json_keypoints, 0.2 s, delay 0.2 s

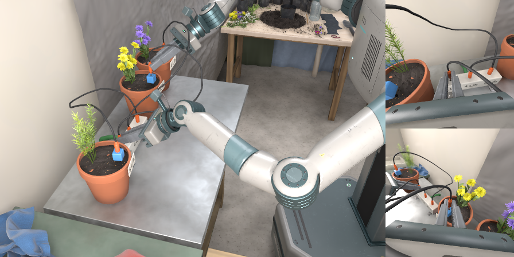R 775 -151 206, 80 33 -50, 38 -92 0, 11. L 866 103 97, 79 -28 -54, -34 -94 -1, 11. Base. Camera 675 1020 879, -2 -77 -63, -100 4 -1
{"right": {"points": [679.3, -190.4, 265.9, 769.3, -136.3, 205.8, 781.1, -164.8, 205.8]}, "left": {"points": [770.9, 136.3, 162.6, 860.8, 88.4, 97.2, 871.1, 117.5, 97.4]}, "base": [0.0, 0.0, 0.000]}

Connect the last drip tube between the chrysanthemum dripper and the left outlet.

{"right": {"points": [681.7, -191.9, 250.5, 773.1, -142.6, 189.5, 780.7, -161.1, 189.3]}, "left": {"points": [772.0, 139.7, 146.2, 862.8, 96.5, 79.9, 869.6, 115.3, 80.0]}, "base": [0.1, 0.0, 0.000]}
